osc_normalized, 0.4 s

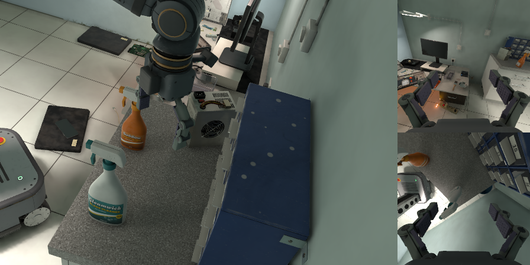R 257 -775 306, 0 0 -100, 0 -100 0, 106. L 444 307 218, 69 -72 -7, -70 -70 16, 106. Camera -76 -1161 789, 55 48 -68, 77 -61 19

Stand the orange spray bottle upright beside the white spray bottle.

[-0.001, -0.004, 0.080, 0.000, 0.000, 0.000, -1.00, 0.001, -0.002, 0.079, 0.000, 0.000, 0.000, -1.00]
